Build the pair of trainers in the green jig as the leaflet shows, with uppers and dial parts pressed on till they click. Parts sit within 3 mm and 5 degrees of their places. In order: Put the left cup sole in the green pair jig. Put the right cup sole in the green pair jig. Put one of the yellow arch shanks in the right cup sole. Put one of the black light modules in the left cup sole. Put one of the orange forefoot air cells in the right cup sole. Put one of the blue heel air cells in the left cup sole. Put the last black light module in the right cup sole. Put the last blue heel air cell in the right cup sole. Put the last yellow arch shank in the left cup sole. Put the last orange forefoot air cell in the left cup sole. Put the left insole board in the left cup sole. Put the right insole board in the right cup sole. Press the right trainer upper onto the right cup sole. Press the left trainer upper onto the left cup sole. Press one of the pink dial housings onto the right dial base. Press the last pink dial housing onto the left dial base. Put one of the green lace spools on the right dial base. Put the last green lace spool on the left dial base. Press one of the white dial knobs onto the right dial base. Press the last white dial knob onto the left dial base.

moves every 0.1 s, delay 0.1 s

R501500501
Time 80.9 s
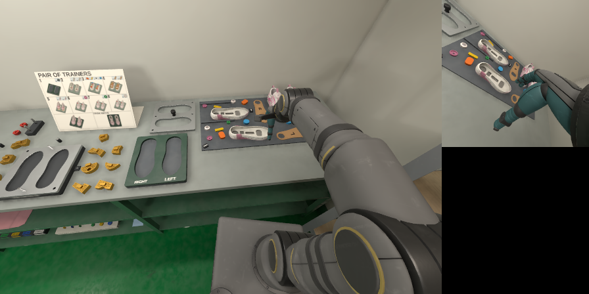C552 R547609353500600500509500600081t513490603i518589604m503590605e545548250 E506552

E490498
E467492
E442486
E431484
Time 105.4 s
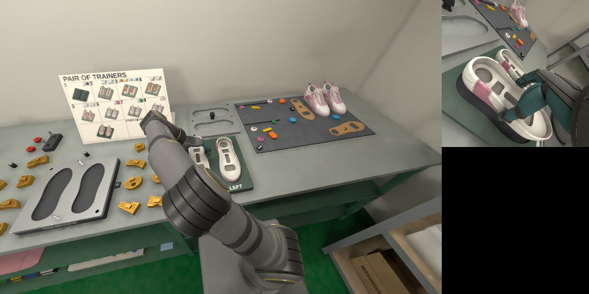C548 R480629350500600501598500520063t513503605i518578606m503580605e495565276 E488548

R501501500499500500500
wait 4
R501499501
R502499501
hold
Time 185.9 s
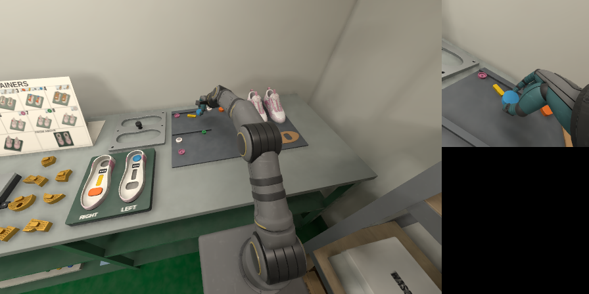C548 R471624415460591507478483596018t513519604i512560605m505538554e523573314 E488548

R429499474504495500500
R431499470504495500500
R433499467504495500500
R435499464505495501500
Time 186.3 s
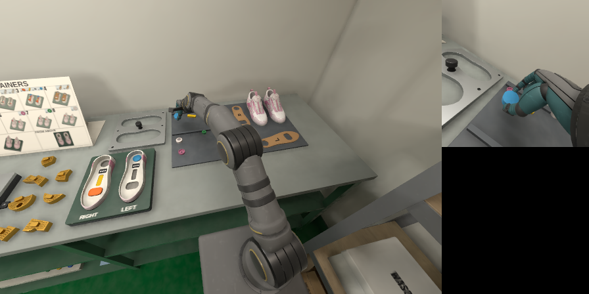C548 R448624406460591509473479594018t513519604i512560605m505538554e514573311 E488548

R436499461505495501500
R438499457504495501500
R440498454504496500500
R443498451504496500500
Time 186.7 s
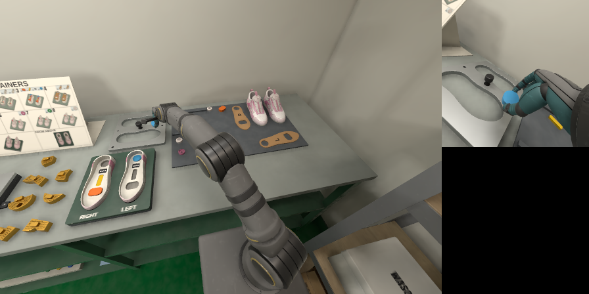C548 R423623389458590512467473590018t513519604i512560605m505538554e501573301 E488548

R445498448504495500500
R448498446504495500500t499507499i502493499
R451499443504495501500
R454499440504495501500
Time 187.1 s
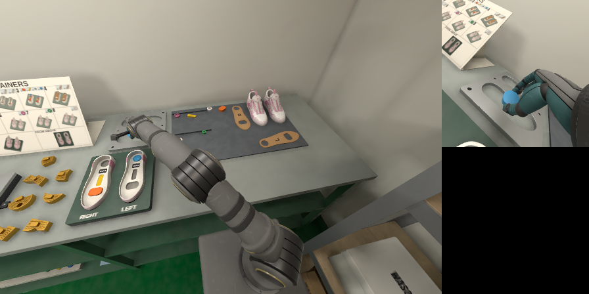C548 R405623373458590514463469587018t512519604i513560605m505538554e493574292 E488548

R457500439504496501500
R462503443504496500500
R467509450503496500500
R479514468
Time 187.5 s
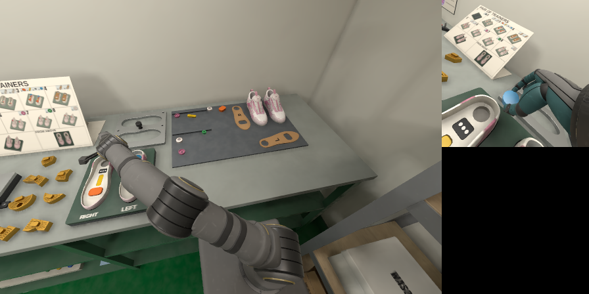C548 R390624352456589516458465584018t511519605i514560605m505538554e485576278 E488548

R491516485
R498512497t502507499i500493499
R501506501
hold
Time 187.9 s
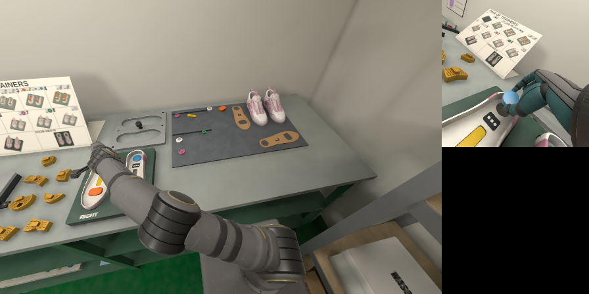C548 R386629346456588516457464583018t511519605i513560605m505538554e482580272 E488548

hold
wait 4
R502499501
hold
hold
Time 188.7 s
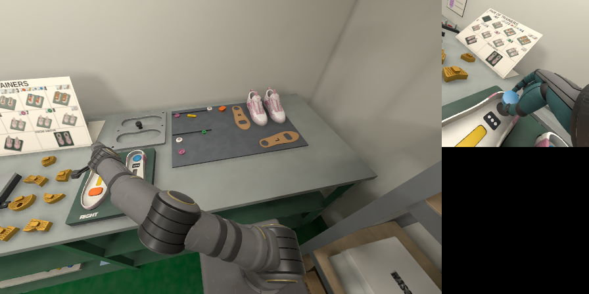C548 R386629346456588516457464583018t512518605i513560605m505538554e482580273 E488548

hold
R501504500500500501500
R501508500
R501511500500500501500
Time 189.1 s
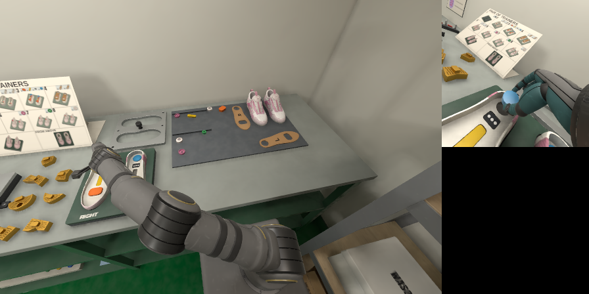C548 R386630346456588516457464583018t512518605i513560605m505538554e482580273 E488548

R501510500
R500508500
R500507500
hold
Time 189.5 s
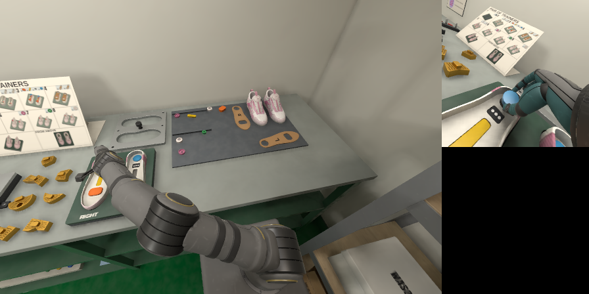C548 R386633346455588516457463583018t512518605i513560605m505538554e481581272 E488548

Rt501505499i500495499
Rt500502500i500498500
Rt500499500i500501500
Rt500498500i500501500
